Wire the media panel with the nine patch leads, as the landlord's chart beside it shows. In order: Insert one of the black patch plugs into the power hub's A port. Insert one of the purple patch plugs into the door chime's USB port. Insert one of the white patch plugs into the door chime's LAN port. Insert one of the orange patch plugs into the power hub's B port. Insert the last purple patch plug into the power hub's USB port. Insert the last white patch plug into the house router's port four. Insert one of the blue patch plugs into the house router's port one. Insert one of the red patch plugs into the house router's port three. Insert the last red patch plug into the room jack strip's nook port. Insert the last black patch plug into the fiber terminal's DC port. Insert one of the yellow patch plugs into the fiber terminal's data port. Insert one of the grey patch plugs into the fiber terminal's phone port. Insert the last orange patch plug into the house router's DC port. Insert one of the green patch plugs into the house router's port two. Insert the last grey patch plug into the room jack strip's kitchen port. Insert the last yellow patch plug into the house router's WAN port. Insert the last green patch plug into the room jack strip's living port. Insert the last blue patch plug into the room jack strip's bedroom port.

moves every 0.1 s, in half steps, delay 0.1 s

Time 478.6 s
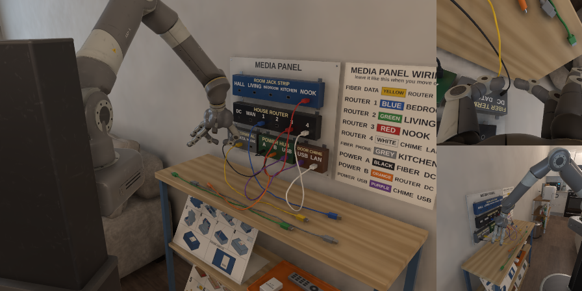C519 R499611575503593536402496518016t500480658i530622659m500519660r470624657e444479500

R478510476499464503500
R476510477500464500500
R478510476500464500500
R478510476499464503500e525500488
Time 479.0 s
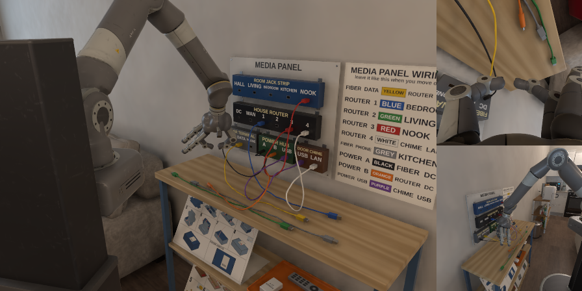C519 R494613570493593536401496490016t500480658i530622659m500519660r470624657e449478497

R478510476499464503500
R478510476498464501500
R476510477498464501500
R476510477500464500500
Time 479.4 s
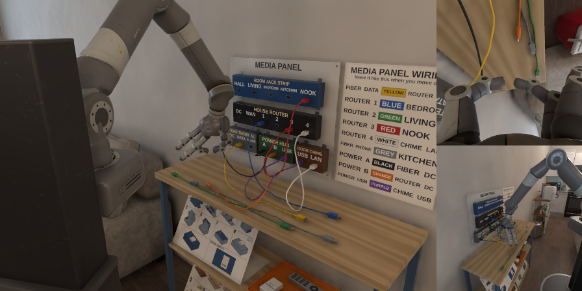C519 R489615564483593531407495463016t500480658i530622659m500519660r470624657e454478495

R478510476500464500500
R478510476498464501500
R477510479498464501500
R477512479498464501500
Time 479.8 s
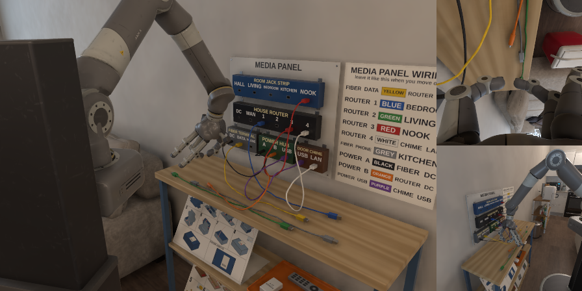C519 R484617559475594525421495439016t500480658i530622659m500519660r470624657e456478495

R478514476500464500500
R479534480500468500500
R483564485498476501500
R490570491498484501500
